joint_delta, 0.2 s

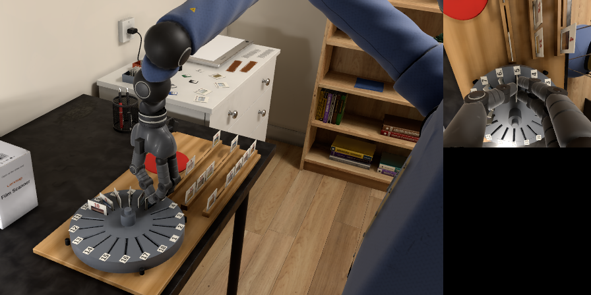R joints 120 11 -113 111 -63 23 10, 637 98 78, -2 1 -100, -100 2 2, 0, tips 0 -11 176, 15 9 177, -15 9 178. Torso joints 460. Camera 64 755 700, 45 -74 -50, -83 -55 7

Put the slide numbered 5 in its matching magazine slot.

R501495491500508497501500t500510496i500493497m500493497
